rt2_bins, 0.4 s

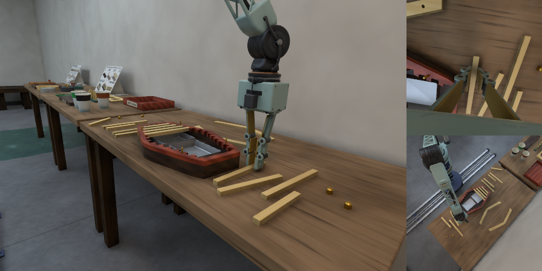R 847 -347 31, 0 0 -100, 0 -100 0, 17. Camera 273 -741 307, 64 71 -29, 75 -66 4

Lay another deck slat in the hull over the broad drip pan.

0 128 128 134 128 128 128 255
